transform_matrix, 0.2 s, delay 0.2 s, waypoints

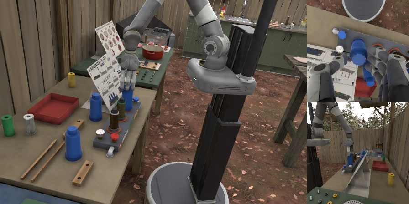R 475 -121 207, 0 0 -100, 14 99 0, 60, tips 0 -42 175, 30 35 177, 0 42 178, -30 35 177. Base. Camera 595 1159 813, -19 -86 -48, -98 15 12
matrix: -0.991 0.137 0.002 0.475 0.137 0.991 0.002 -0.121 -0.002 0.002 -1.000 0.207; gripper: 0.060; thumb: 0.000 -0.042 0.175; index: 0.030 0.035 0.177; middle: 0.000 0.042 0.178; ring: -0.030 0.035 0.177
base: 0.000 0.000 0.000

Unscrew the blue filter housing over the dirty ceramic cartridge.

matrix: -0.550 0.835 0.003 0.473 0.835 0.550 0.000 -0.119 -0.001 0.002 -1.000 0.207; gripper: 0.057; thumb: 0.000 -0.041 0.176; index: 0.030 0.038 0.178; middle: 0.000 0.039 0.178; ring: -0.030 0.037 0.177
